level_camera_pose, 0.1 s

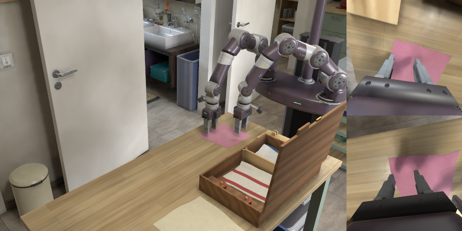R 192 908 1544, 0 100 -1, 70 1 71, 51. L 350 909 1548, -1 100 0, -70 0 -72, 52. Base. Camera 953, 0 47 88, 100 0 0
R548727636500600499570501571051 L587727637499600500430500428052 B500500500

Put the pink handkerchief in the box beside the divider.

R551726641499600500570501572065 L583727634500600500431500428066
